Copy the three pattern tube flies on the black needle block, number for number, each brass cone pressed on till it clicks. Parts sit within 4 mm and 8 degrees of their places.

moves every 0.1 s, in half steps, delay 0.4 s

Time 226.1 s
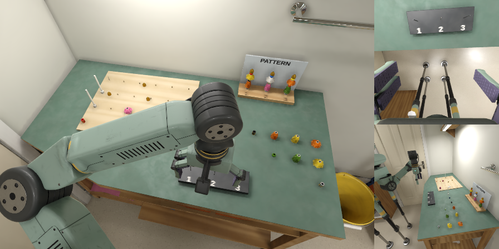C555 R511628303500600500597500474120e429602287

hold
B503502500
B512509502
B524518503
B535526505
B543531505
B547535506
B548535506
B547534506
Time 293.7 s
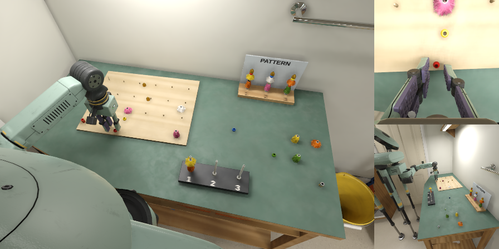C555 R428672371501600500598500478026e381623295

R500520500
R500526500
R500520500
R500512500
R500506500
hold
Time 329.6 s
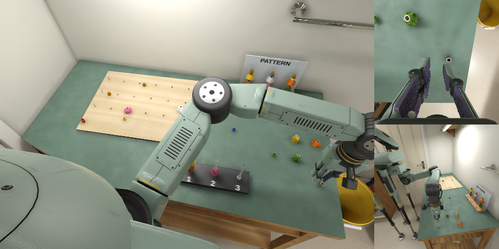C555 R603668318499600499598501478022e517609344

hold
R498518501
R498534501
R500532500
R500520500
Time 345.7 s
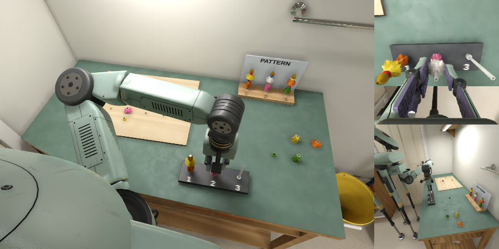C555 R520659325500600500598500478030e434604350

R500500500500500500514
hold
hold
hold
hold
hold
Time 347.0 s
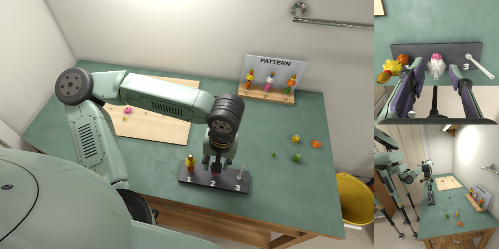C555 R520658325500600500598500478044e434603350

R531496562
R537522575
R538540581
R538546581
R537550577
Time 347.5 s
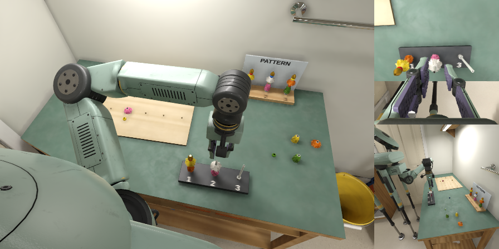C555 R523645331500600500598500478026e435599349

R537552575
R535554576
R534556574
R533556570
R531554560
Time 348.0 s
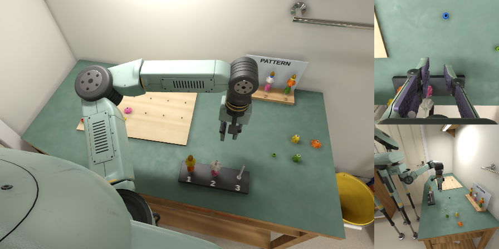C555 R532655350500600500598500478026e443606354

R522544542
R513534525
R505518511
hold
R500500500
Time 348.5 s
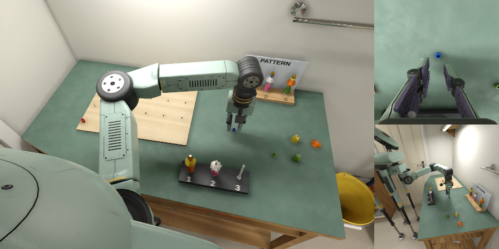C555 R542671370499600500598500478026e452614358

hold
R500502500
R500514500
R500526500
R500526500
R500516500
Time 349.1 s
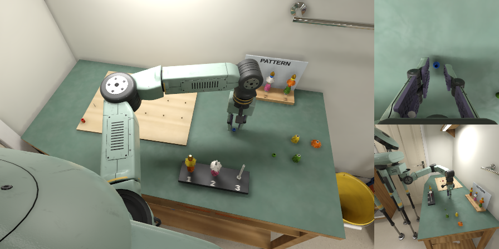C555 R543674373500600500598500478026e453617359

R500506500
R500504500
R500502500500500500474
hold
hold
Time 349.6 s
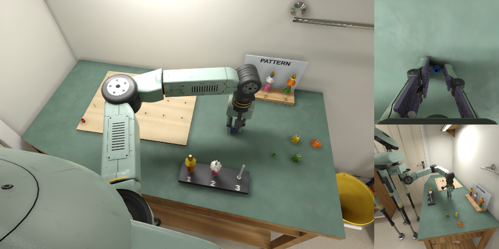C555 R543679373500600500598500478026e453619360

hold
hold
hold
hold
hold
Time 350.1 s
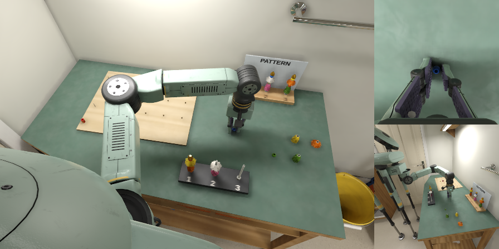C555 R543679373500600500598500478014e453619360

hold
hold
R500488500
R499474496
R490452480
R480436458
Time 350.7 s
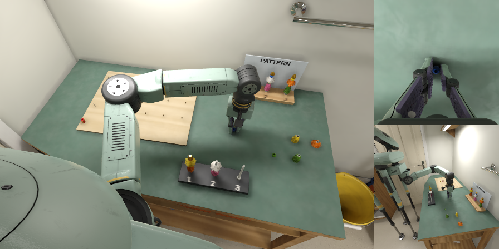C555 R543679373500600500598500478012e453619360

R468430436
R463434423
R459436416
R458438412
R460442411
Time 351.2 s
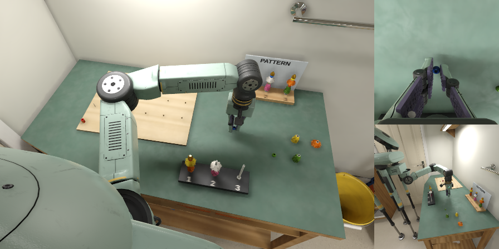C555 R541672370500600501598500478012e451614358

R458446412
R458450412e471464477
R458454414
R469472432
R479490454
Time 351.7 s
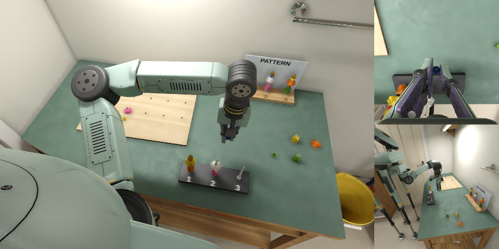C555 R530653346501600502598500478012e441604353

R490500478
R496500493
hold
hold
R500510500
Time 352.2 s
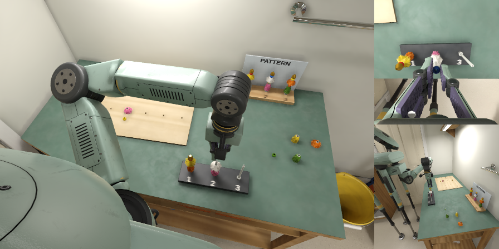C555 R521644327500600501598500478012e435597348

R500520500
R501522502
R501518502
R500514500
R500510500
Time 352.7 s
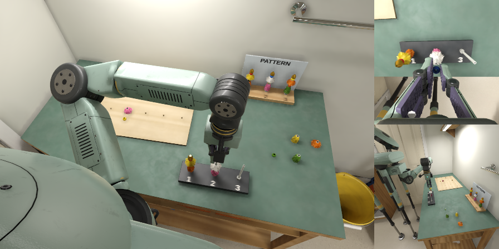C555 R520645326500600500598500478012e434598348

R500508500
R500510500
hold
hold
hold
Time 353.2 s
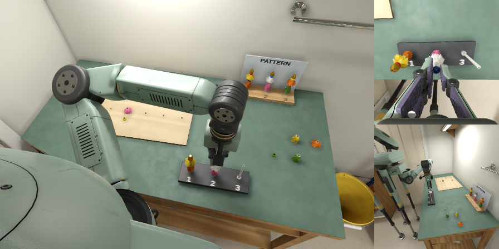C555 R520649326500600500598500478012e434600349

R500514500
R500526500
R500524500
R500512500
hold
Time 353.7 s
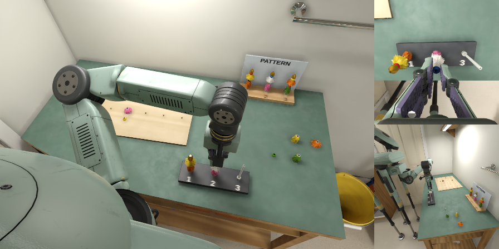C555 R520650326500600501598500478012e434600349

R500502500
hold
hold
R500500500500500500514
hold
hold
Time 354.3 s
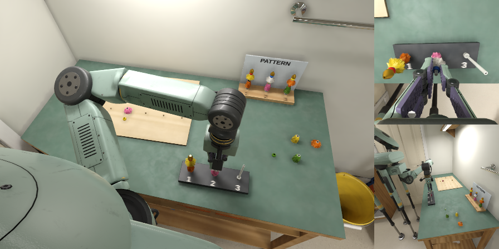C555 R520655326500600500598500478012e434602350

hold
hold
hold
hold
hold
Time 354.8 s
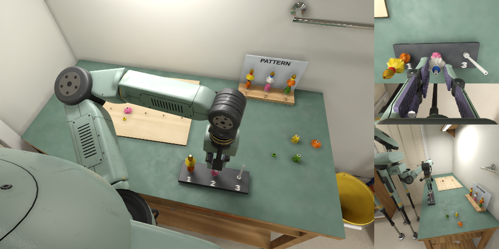C555 R520655326500600500598500478026e434602350

R500494500
R500484500
R500472500
R497464505
R484456525500494500500
R467456548500484500500
R453472571500476500500
R442492586498470501500e435512468
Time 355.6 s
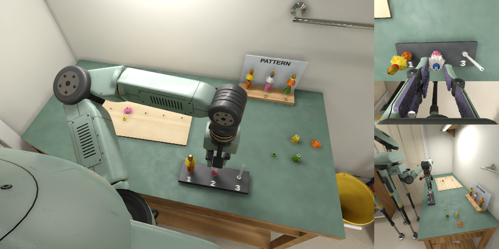C555 R520651326500600500598500478026e434601349

R437508596500466500500
R439514595500466500500
R440518591501466502500
R440520591502466501500
R438522593502466501500
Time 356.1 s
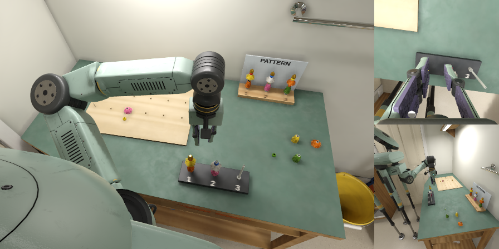C555 R509643343500600500600500498026e423601344

R439522595502466501500
R440522593502466501500
R440522593502466499500
R439522595502466499500
R439522595502466501500
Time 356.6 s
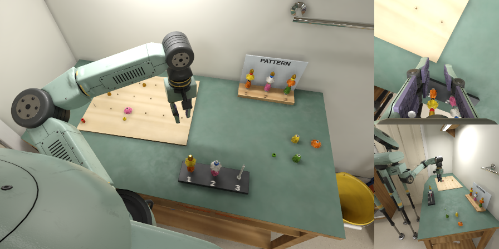C555 R492648368500600499596500529026e411607337

R440522593502466501500
R442522592502466501500
R441524595502466501500
R441526595502466501500
R441528595502466499500
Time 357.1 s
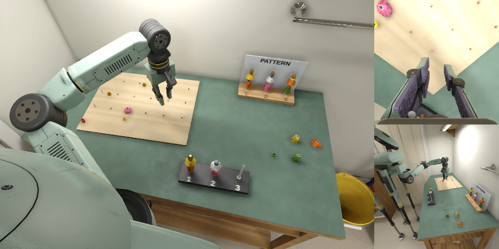C555 R476654393500600499582500557026e408611336

R442530592502466499500
R445538587502466501500
R451542579503468503500
R468540556502474501500
R482536534502480501500
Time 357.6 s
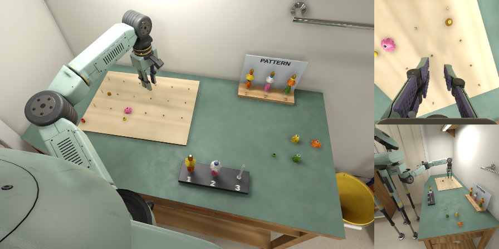C555 R459661417501600499560500580026e413614341

R494522516
R500508506502496501500
R502500501
hold
R500502500
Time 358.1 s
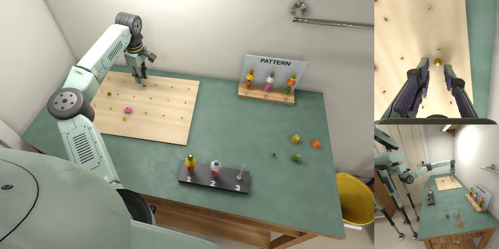C555 R449671432501600499539501592026e421619347

R500516500
R502530501
R502530501
R502518499
R500510500
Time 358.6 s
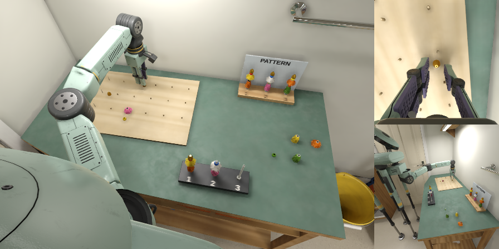C555 R449671433500600500538500592026e421619348

R500506500
hold
R500500500500500500474
hold
hold
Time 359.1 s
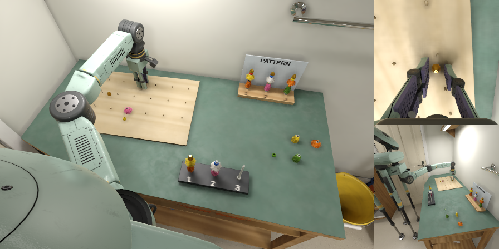C555 R449677433500600500538500592026e420622348

hold
hold
hold
hold
hold
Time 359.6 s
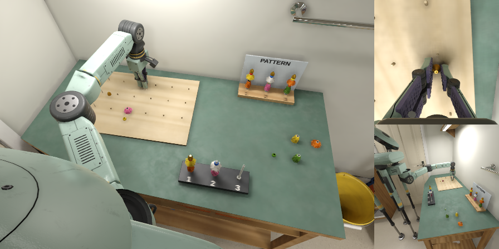C555 R450677433500600500538500592014e420622348

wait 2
R500488500
R501474498500502500500
R507450488500506500500
R516432473500512500500
R531430452500522500500
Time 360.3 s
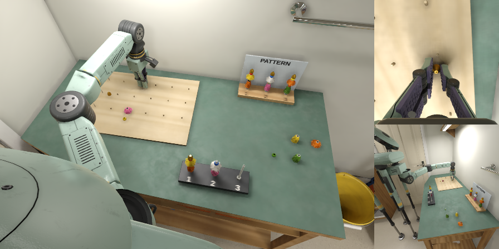C555 R450677433500600500538500592013e420622348

R544438434500530500500
R550452422498530501500
R553460419498530499500
R556468417498530499500
R559472412498532499500
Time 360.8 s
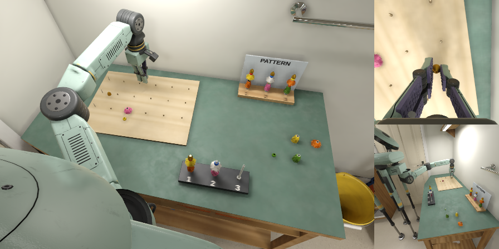C555 R453664427500600501547499588013e418615345

R557478412498532501500
R557482412498532499500
R559482412496530499500
R559480412498532499500
R559480412498532501500
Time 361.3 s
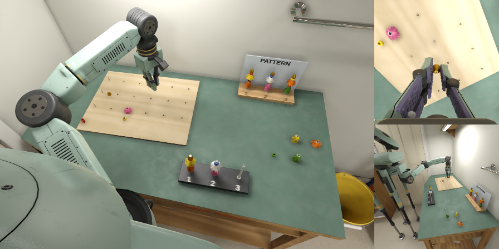C555 R466654408500600501568499573013e410610337

R559480412498530501500
R560480414498530499500
R559482412498532499500
R560482409498532499500
R561480411498532499500
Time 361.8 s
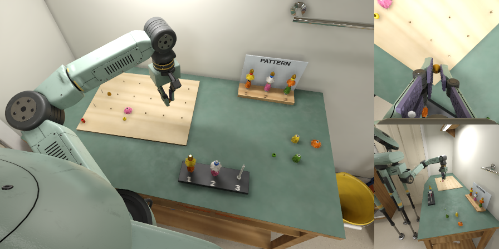C555 R483648381500600501588500548013e408607335

R560480414498532499500
R559484412498530501500
R560486409498532501500
R561488411498532499500
R560496414498532499500
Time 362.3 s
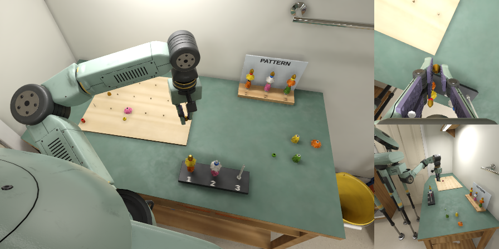C555 R499642358500600501598500521013e414603338

R553506421498530499500
R539514444498524499500
R524520467498518499500
R511516487
hold
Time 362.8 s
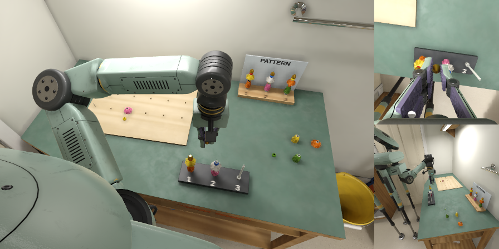C555 R514639334499600501600501492013e427597345

R502500499500500500500
hold
R500502500
R500512500
R500522500e494502500
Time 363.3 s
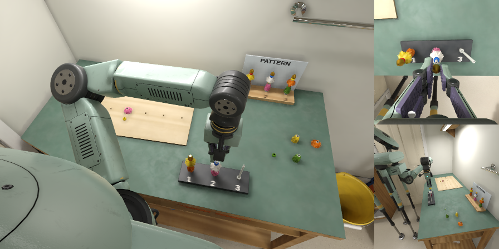C555 R520643326500600500598500478013e434598348

R500524500
R498520501
R500514500
R500510500
R500510500
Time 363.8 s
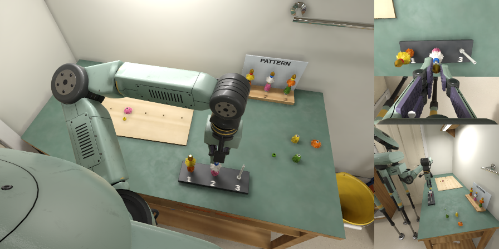C555 R521644326500600500598500478013e434598348

R500510500
R500508500
hold
hold
hold
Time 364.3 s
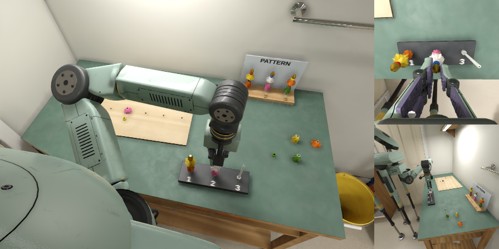C555 R520649326500600500598500478013e434599349

R500504500
R500510500
R500514500
R500514500
R500514500
R500512500
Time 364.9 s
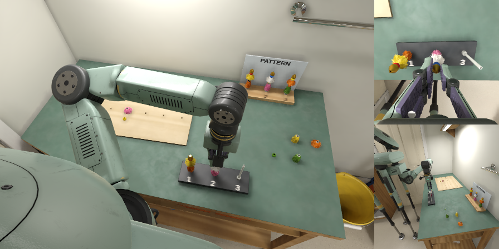C555 R520650326500600500598500478013e434600349

R500504500
R498496501
R498492501
R500490500
hold
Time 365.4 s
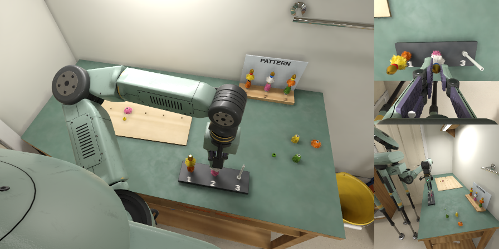C555 R520652325500600500598500478013e434600349

hold
hold
R500504500
R500508500
R500508500
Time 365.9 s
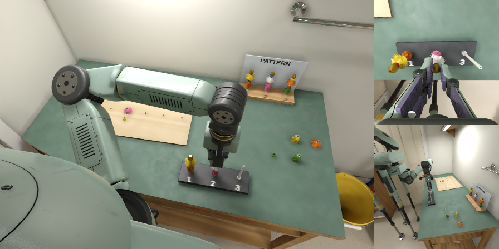C555 R520650326500600500598500478013e434600349

hold
R500502500
hold
hold
R498502501500500500514
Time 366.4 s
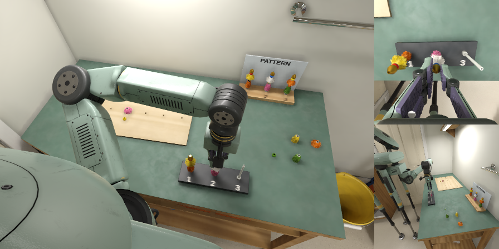C555 R520651326500600500598500478013e434600349

hold
hold
hold
hold
hold
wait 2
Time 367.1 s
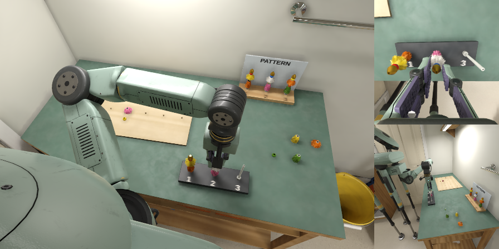C555 R520652326500600500598500478024e434601349

R502480499
R502460499
R511442501
R524434506500500500508
R555448512
R581476517
R596502520
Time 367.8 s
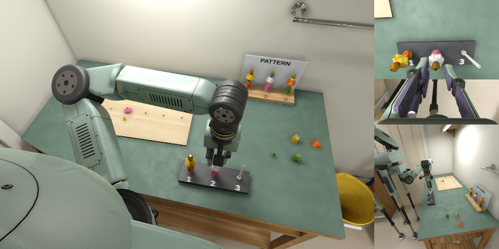C555 R521648326500600500598500478027e434599349

R598520519e598518527
R594532520e595534528
R593542521
R594546520
R592548519
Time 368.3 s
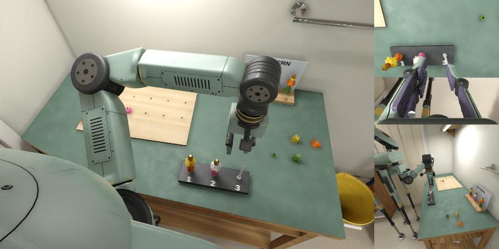C555 R534637329500600500598500478035e451592351

R590548517
R590550519
R590552519
R586552518
R583554517
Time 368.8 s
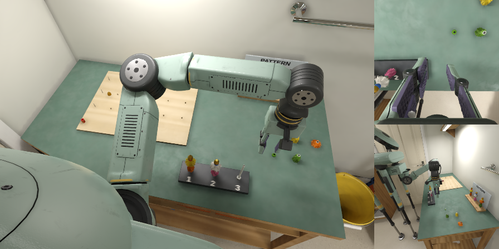C555 R562648334499600499598501478035e475599355

R575552517
R555542512
R535532507
R514520505
R504508501
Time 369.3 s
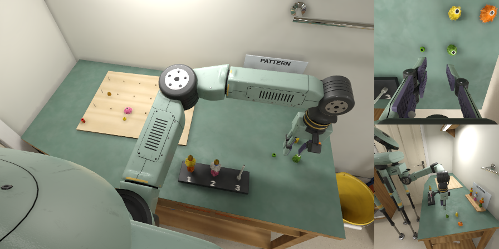C555 R585661339499600499598501478035e497607353

hold
hold
R498524501
R498544501
R500544500
